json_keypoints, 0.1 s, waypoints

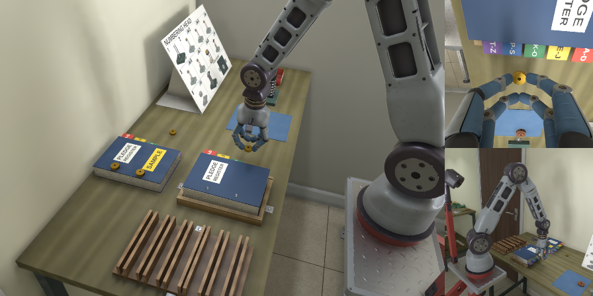R 655 -184 84, 1 -8 -100, 100 7 0, 19, tips 18 -16 147, 18 19 146, -18 6 143, -18 -6 143. Base. Camera 548 630 747, 18 -74 -65, -96 -27 5
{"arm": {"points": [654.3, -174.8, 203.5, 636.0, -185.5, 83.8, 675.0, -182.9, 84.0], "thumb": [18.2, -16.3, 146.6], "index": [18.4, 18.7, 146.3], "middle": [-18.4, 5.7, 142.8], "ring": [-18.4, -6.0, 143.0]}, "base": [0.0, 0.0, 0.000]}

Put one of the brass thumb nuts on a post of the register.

{"arm": {"points": [657.5, -163.2, 235.5, 650.9, -177.6, 116.0, 672.3, -166.3, 115.9], "thumb": [18.2, -3.2, 141.6], "index": [18.4, -0.3, 139.2], "middle": [-18.4, -2.5, 139.2], "ring": [-18.4, 1.8, 139.6]}, "base": [0.0, -0.7, 0.000]}
